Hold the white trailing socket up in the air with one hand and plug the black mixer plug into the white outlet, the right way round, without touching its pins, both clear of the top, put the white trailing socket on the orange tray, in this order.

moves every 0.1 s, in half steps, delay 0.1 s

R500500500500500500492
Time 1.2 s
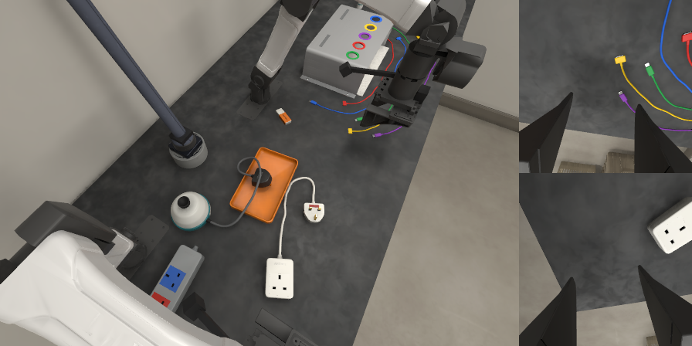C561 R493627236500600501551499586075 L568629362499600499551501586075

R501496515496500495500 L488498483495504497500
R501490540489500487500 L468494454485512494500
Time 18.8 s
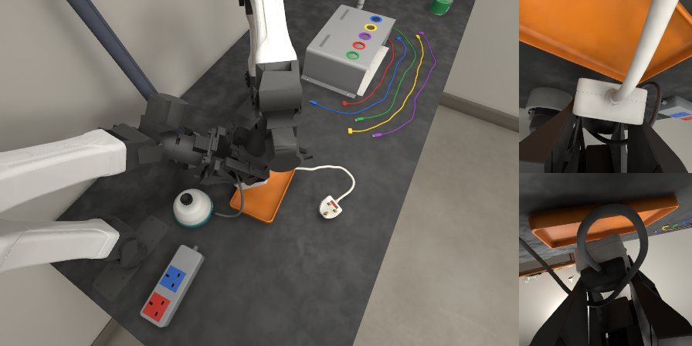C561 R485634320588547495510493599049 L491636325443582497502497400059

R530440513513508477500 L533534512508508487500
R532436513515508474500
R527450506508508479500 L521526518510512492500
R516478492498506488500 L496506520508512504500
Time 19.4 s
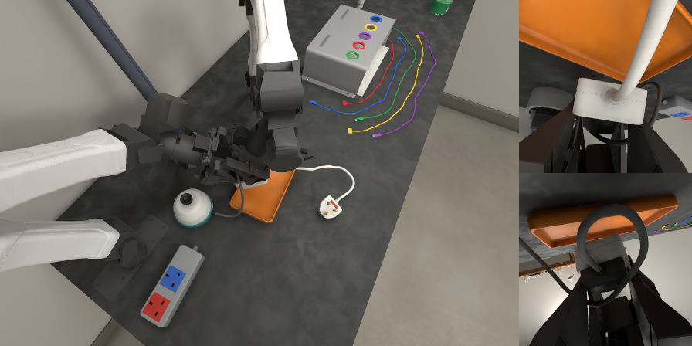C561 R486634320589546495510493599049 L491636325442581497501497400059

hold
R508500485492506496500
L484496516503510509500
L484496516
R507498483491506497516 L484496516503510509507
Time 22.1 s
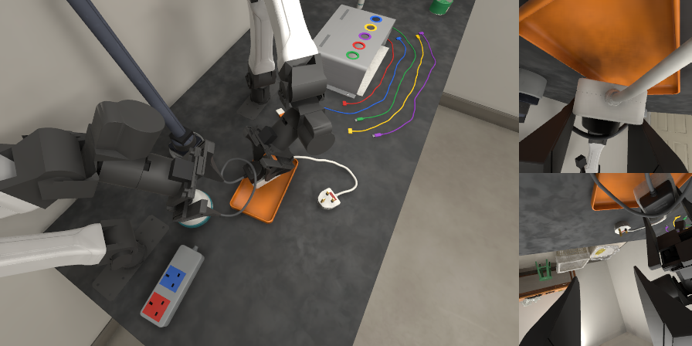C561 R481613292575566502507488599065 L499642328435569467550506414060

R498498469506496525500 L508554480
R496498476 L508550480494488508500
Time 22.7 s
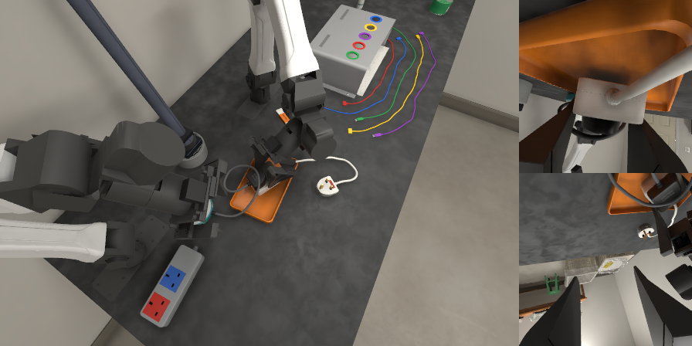C561 R481613287568574504509487599065 L500648326434564461555506417060

hold
L514544523
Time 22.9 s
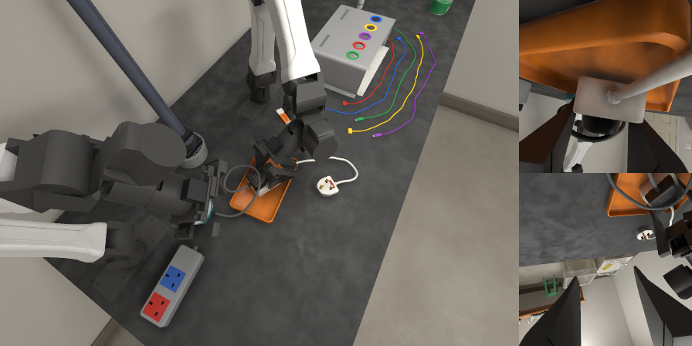C561 R481614288567574505508486599065 L500649326433563460555506417060

L511542522
hold
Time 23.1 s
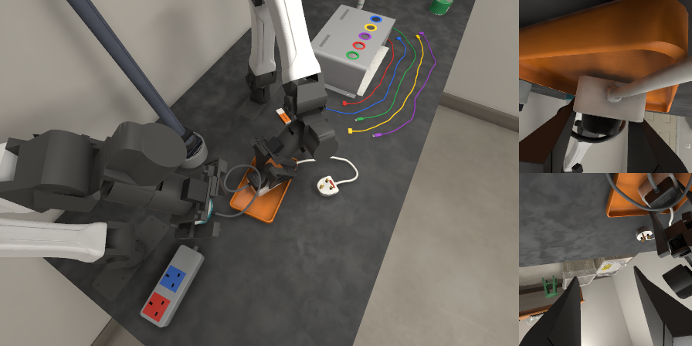C561 R481614288567574505508486599065 L500649326433563460555506417060

L510534518510500492515
L505518509506502498500
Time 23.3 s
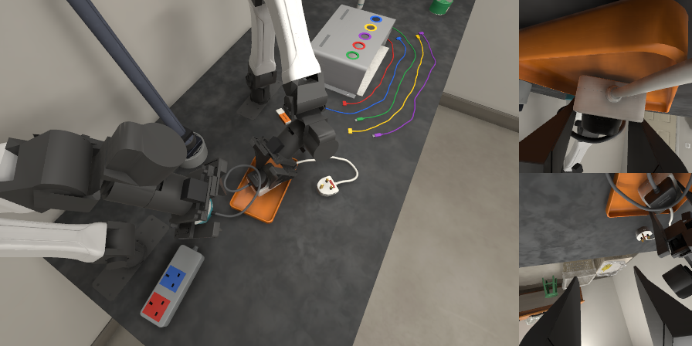C561 R481614288567574505507486599065 L500650326434564460555506417073

L506488500499504503500
L518440492487506504500
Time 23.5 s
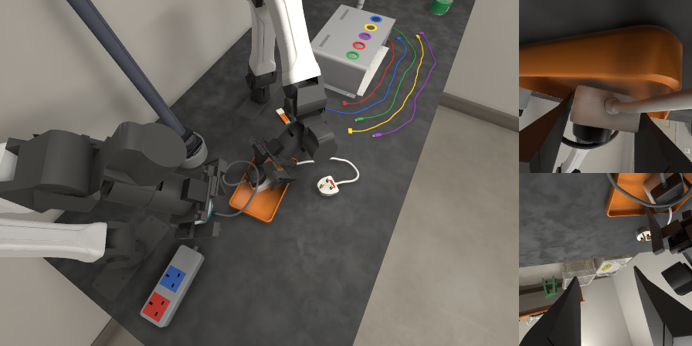C561 R481614288567574505507486599065 L501651327434565462555507417075

L536406494484506503500
L559378506485502499500
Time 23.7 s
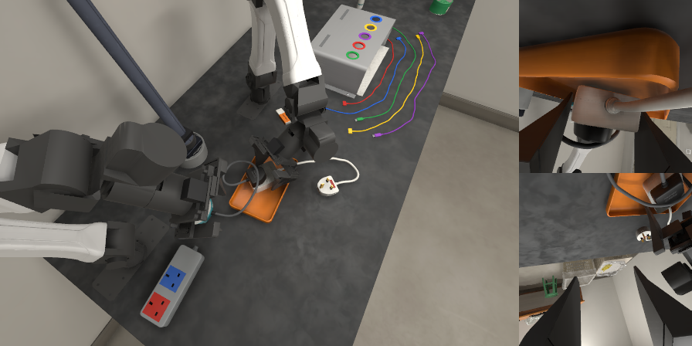C561 R481614288567574505507486599065 L502649327433564462555507417075

L572368520492494496500
L575374536503480497500
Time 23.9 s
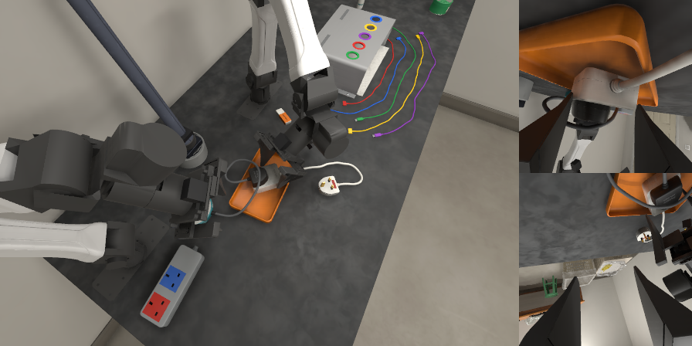C561 R481614288567574505507486599065 L507642326435564459556504417075

L569396551517468501500
L559426558529458505500
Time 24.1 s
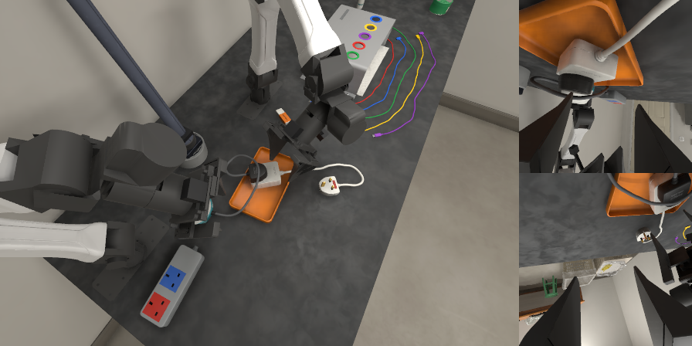C561 R481614288567574505507486599065 L513634327438564455560502420075

L555448558537452505500
L553462552539446504500
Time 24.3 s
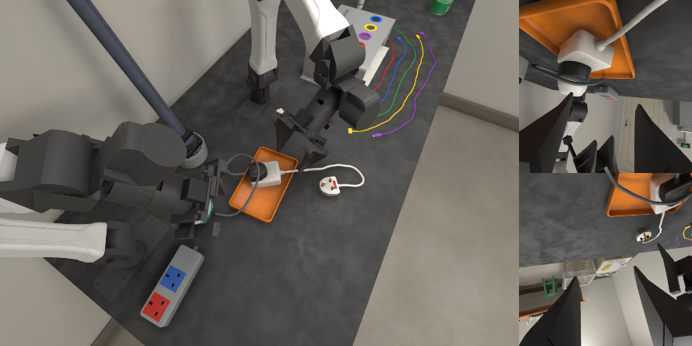C561 R481614288567574505507486599065 L517630330441565453567507426075

L555466545539444502500
L557466540536442501500
